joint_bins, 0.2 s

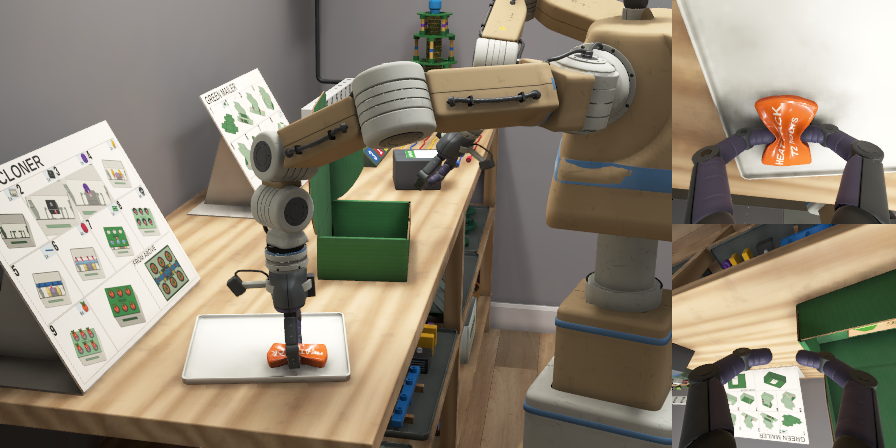R joints 113 4 -120 118 -69 -23 117, 431 -130 909, 55 -4 -84, 8 100 0, 24, tips 0 -20 130, 0 20 130. L joints 101 61 -127 84 -64 11 -128, 355 497 803, -6 -4 -100, 49 -87 1, 23, tips 0 23 128, 0 -17 127. Torso joints 476. Base. Camera -320 1594 1409, 46 -84 -29, -88 -48 0

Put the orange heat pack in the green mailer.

128 128 128 128 128 128 128 48 128 128 128 128 128 128 128 128 128 128 128 128 128 10 128 126 128 128 130 127 128 128 128 128
